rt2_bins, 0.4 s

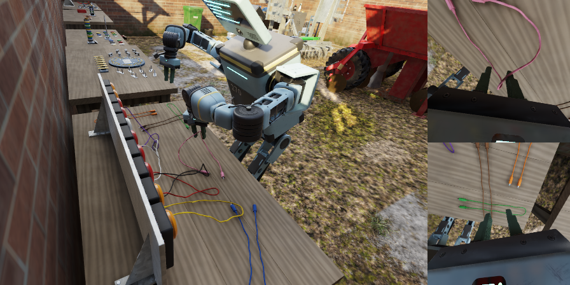R 380 -324 226, 8 2 -100, 41 -91 2, 32. L 377 85 106, -20 2 -98, 61 -78 -14, 32. Base. Camera 785 871 686, -43 -70 -57, -88 47 9

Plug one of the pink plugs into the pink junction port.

0 128 128 128 128 128 128 181 136 159 146 158 113 225 181 128 128 128
